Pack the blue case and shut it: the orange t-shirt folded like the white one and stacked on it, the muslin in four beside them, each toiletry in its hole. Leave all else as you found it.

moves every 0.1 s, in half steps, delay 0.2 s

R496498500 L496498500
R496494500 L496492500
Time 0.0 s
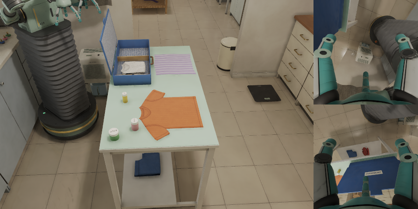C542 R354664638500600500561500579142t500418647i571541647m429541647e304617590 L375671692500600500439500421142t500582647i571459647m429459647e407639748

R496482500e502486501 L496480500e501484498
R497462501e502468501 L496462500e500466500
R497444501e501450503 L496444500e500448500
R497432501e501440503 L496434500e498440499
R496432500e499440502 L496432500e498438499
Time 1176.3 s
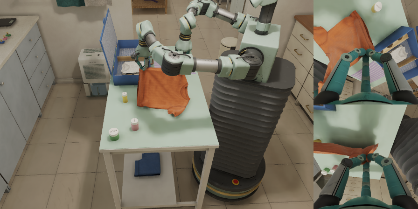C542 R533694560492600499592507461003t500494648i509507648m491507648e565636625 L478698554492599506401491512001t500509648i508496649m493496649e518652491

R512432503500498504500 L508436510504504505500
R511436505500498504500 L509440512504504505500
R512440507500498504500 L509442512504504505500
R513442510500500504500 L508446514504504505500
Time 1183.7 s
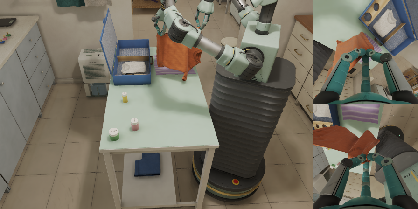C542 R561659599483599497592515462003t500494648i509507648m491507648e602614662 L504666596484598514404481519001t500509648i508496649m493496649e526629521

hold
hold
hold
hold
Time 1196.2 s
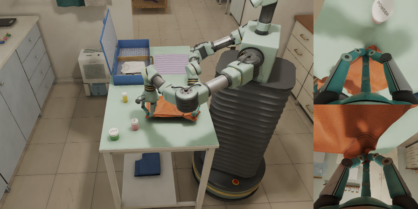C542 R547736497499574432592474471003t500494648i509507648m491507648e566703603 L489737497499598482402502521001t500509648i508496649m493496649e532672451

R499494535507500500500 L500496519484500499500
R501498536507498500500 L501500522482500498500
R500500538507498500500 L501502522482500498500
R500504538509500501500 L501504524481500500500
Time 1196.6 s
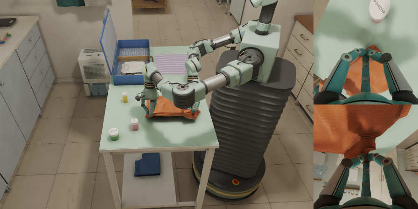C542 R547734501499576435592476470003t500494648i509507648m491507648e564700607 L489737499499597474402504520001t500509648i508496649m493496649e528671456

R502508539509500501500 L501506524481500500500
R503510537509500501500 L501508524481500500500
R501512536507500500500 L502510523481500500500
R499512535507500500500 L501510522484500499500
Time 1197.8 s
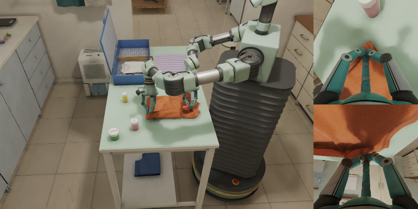C542 R546741517499584445592480467003t500494648i509507648m491507648e565697617 L488743508500587451402510518001t500509648i508496649m493496649e520672477

R503514514 L503510507496500500500
R502510508
R503504507502500501500
R503500502 L502498501
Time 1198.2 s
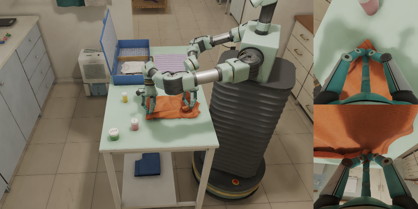C542 R546744520499585448592481467003t500494648i509507648m491507648e566699618 L488745509500586448402511518001t500509648i508496649m493496649e519674480

hold
hold
hold
hold
hold
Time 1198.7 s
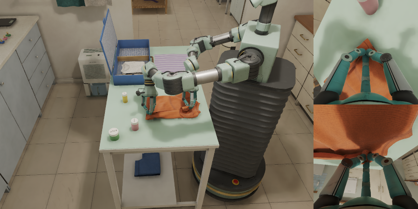C542 R546745521498586448592482467003t500494648i509507648m491507648e566700618 L488746509500585448402511518001t500509648i508496649m493496649e519674481

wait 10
R503498507 L503498507
R503498511 L503498511
R501498513 L502498515
R500498514 L502498515
R500498514 L504496517
R503498514 L502498515
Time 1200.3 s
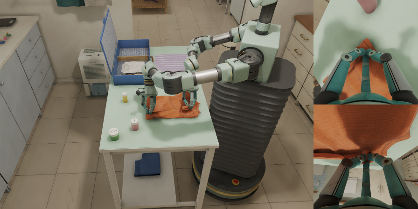C542 R546745522498586448592482467003t500494648i509507648m491507648e566700619 L488746511500585448402511518001t500509648i508496649m493496649e519674482

R504498509 L503496511
hold
hold
hold
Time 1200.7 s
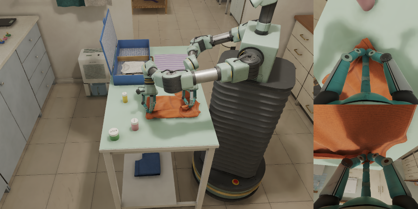C542 R545745524498585448592482467003t500494648i509507648m491507648e566700621 L488746513500585448402511518001t500509648i508496649m493496649e519674484

Lt500489494
Rt500503497i496496496m505496496 Lt500497496i493503494m507504494
Rt500486499i509504498m491504498 Lt500511498i507495497m492496497
Rt500478499i518509499m482509499 Lt500520499i517489499m482490498
Rt500476499i520510500m480511500 Lt500521500i519488500m480488499
Ri513507500m486507500 Lt500512500i513492501m486491500
Rt500493500i506503500m494503500 Lm494496500
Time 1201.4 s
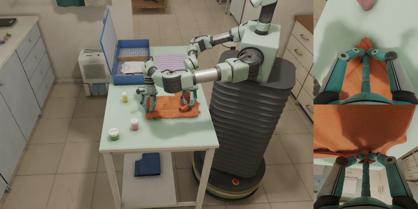C542 R545745524498586448592481467020t500482647i516510646m485509646e566700621 L488746513500585448402511518017t500519646i514492646m487493647e519674484

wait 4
L503496502
hold
R503496502
hold
hold
L503496502
R501496503
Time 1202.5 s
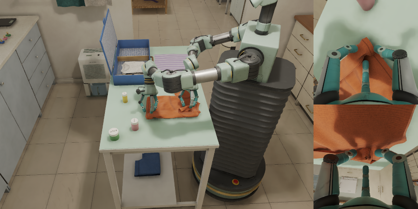C542 R546745524498586448592481467050t500467647i529516646m471516647e566700622 L488746513500585448402511518045t500531647i526485647m474485647e519674484

L502494504
R502494504
hold
L502494504
R502494504
R501490506 L503490507
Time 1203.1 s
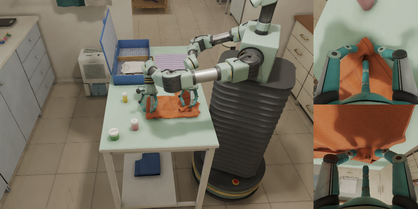C542 R545745524498586448592481467050t500467647i529516646m471516647e566699622 L488746514500585448402511518045t500531647i526485647m474485647e518674485

R502486508 L503486507
R503478511 L503476511
R502468515 L502468515
R502460520 L502458523
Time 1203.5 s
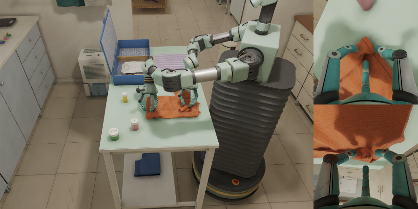C542 R545744525498586448592482467050t500467647i529516646m471516647e566699622 L488745514500585448402511518045t500531647i526485647m474485647e518673485

R501454524 L502454527
R501454529502500501500 L502454527502500501500
R500458531506500499500 L502456527504498500500
R502462532513502499500 L501460529513496501500
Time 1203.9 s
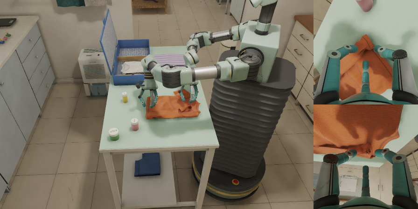C542 R545738528498585448592482467050t500467647i529516646m471516647e565694625 L487739518500585448402511518045t500531647i526485647m474485647e518669487

R499464532523502498500 L500462531522492502500
R498466537529504499500 L502464532528492504500
R496468537532504498500 L503466533531490503500
R495470542530504497500 L504466535531490503500
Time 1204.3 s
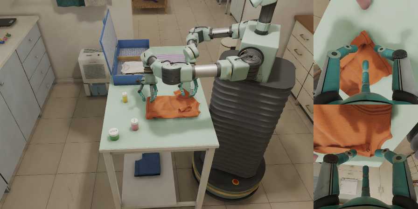C542 R545732534498589455592484464050t500467647i529516646m471516647e564686628 L487733523501589455402509516045t500531647i526485647m474485647e517665488

R493470545530504497500 L504468538528490504500
R494472548527504498500 L503470540527492503500
R493474550526504500500 L503472540527492503500
R494476548524504499500 L503474540527492503500
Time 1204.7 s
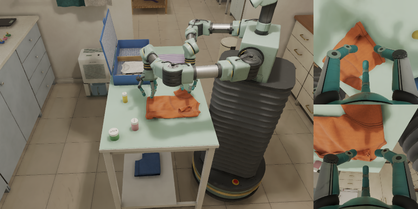C542 R543728541499596471591489460050t500467647i529516646m471516647e561673626 L487728529501596470401505512045t500531647i526485647m474485647e518664484

R492478547524502499500 L503476537524492503500
R491480544523502498500 L503478537522492502500
R491482544522502499500 L504480535520494503500
R492482542519502500500 L503482533520494503500
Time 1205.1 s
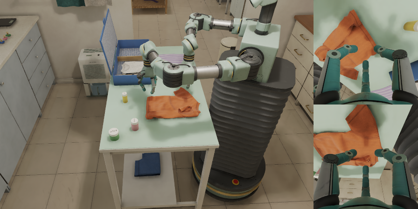C542 R542724549499599484590494457050t500467647i529516646m471516647e560662626 L487725536501599484400502508045t500531647i526485647m474485647e519664482

R493484541517502499500 L504484531518494502500
R494486536514502500500 L504486528515494502500
R495488530513502499500 L505486526513496501500
R499492521
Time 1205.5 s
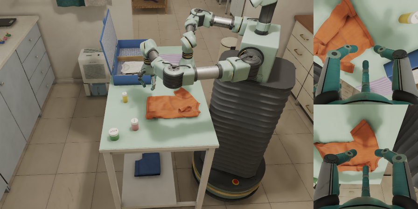C542 R540722556500600495590498455050t500467647i529516646m471516647e561656626 L487722541501600495400501505045t500531647i526485647m474485647e519664481

hold
L502496504
R502496504502500501500
hold
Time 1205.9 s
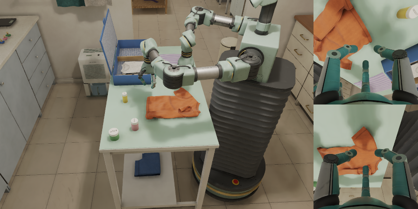C542 R540721559500600499589499455050t500467647i529516646m471516647e561653626 L488721544500600500400500503045t500531647i526485647m474485647e519664481

hold
R503498502 L504496505
R505498508500502500500 L504496512 B500501502
R505498515 L503496521500502500500 B499503506
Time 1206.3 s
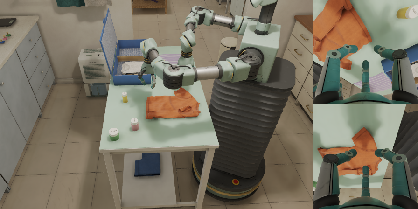C542 R540721559500600500589500455050t500467647i529516646m471516647e561652626 L488721544500600500400500503045t500531647i526485647m474485647e519664481

R507498523500504500500 L504496531500504500500 B499504509
R507498530500506500500 L504498538502506501500 B499505511
R509496539500508500500 L506498551502508501500 B499507514
R508498547500508500500 L506498563500508500500 B498508517
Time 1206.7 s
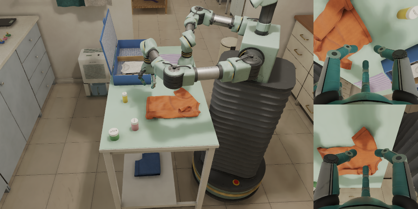C542 R540721559500600500589500455050t500467647i529516646m471516647e560652625 L488721543500600500400500503045t500531647i526485647m474485647e519664480

R509498553500508500500 L506496570500508500500 B498509519
R512498560500510500500 L507496575499510502500 B498509520
R514496565500512500500 L508496582499510502500 B498510522
R514496568500512500500e522508563 L509496588499512502500 B497511523
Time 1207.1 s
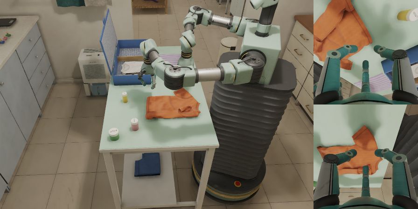C542 R539721558500600500590500456050t500467647i529516646m471516647e558652625 L487721542500600500400500502045t500531647i526485647m474485647e520665480

R513498570500512500500 L508496592500512500500 B497511523
R514498568500512500500 L508496592502512501500 B498511523
R513498570500512500500 L508498592502512501500 B498511524
R513498570500512500500 L508498590500512500500 B498511523
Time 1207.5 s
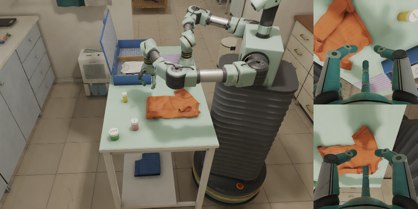C542 R539721558500600500590500455050t500467647i529516646m471516647e556652625 L488721542500600500400500502045t500531647i526485647m474485647e522664480

R513498567500512500500 L508498585500512500500 B497510522
R513496562500510500500 L508496582500510500500 B498509521
R512498557500510500500 L507496575501510503500 B498509519
R510498551500508500500 L506496570501510503500 B498508517
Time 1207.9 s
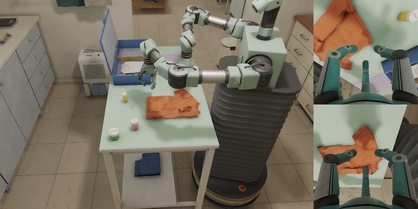C542 R539721558500600500589500455050t500467647i529516646m471516647e554652626 L487721542501600500400501502045t500531647i526485647m474485647e525665482

R507498545500508500500 L505498560500508500500 B498507514
R509498539502506501500 L505496548500506500500 B499505512
R507498530500506500500 L504498538500504500500 B499504509
R505498522 L504498528 B500503507
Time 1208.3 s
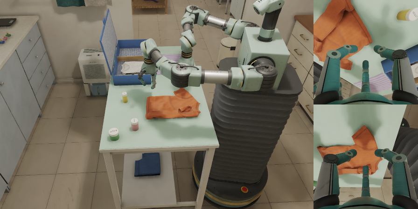C542 R540721558500600499589500455050t500467647i529516646m471516647e553652626 L488721543500600500400500503045t500531647i526485647m474485647e528665484

R504498512
L503496507500502500500
R503498502
L504496500
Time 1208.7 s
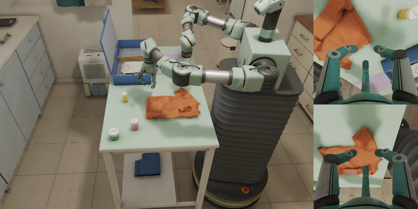C542 R539721559500600499589500455050t500467647i529516646m471516647e553651627 L487721544500600500400500503045t500531647i526485647m474485647e529665487

hold
hold
hold
R500508504t500495500i504503500m496503500 L503506499t500505500i504498500m495498500
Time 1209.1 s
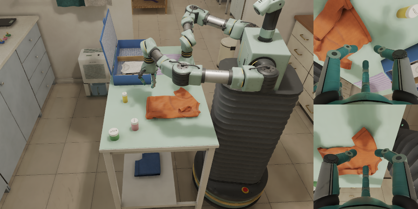C542 R540721559500600499589500455050t500467647i529516646m471516647e553651627 L488721544500600500400500503045t500531647i526485647m474485647e529665487

R500518512 L503518502t500507500i506496500m493496500
R498530518 L504530505
R497536524 L505538508m497498500
R496542526m499500500 L502542508
R495546527 L504544509
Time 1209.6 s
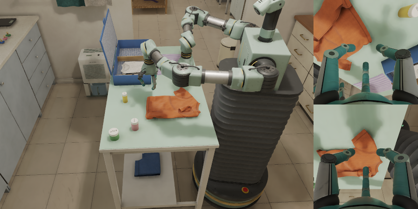C542 R539724561500600499589500455059t500462647i532519646m468519647e554654629 L488724545500600500400500503058t500537647i532481647m468481647e529667488

R495546527 L505546508
R495546527502500501500 L505544508
R497540524 L503540507
R497532520 L504532505
